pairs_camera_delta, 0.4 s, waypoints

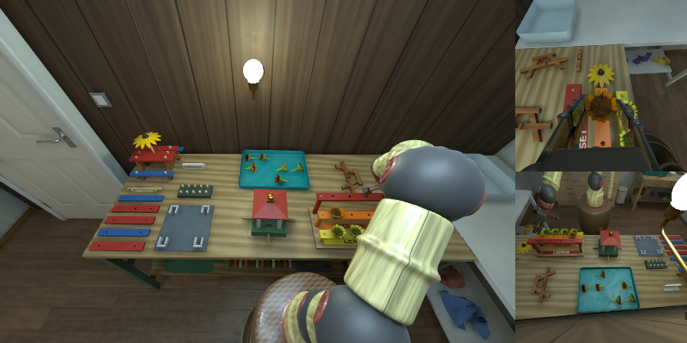R 583 140 819, 57 55 61, -1 75 -67, 56. Base. Camera 927, 0 -67 -74

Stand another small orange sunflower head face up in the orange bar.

position x=+0 y=+3 z=+4 grip=-3 | base forward=+0 left=+0 turn_left=+0.0
